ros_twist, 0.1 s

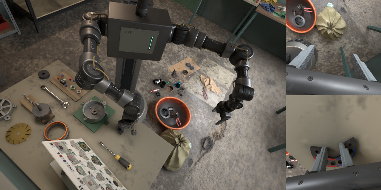R 536 -44 14, 0 0 -100, 50 -87 0, 30. L 480 559 73, 0 -1 -100, 100 -10 0, 88. Base. Camera 930 -152 973, -55 20 -81, 8 98 18

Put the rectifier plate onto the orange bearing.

right_twist: {linear: {x: 0.001, y: 0.001, z: 0.025}, angular: {x: 0.00, y: 0.00, z: 0.00}}
right_gripper: {position: 0.040}
left_twist: {linear: {x: 0.000, y: 0.000, z: 0.000}, angular: {x: 0.00, y: 0.00, z: 0.00}}
left_gripper: {position: 0.088}
cmd_vel: {linear: {x: 0.000, y: 0.000}, angular: {z: 0.00}}
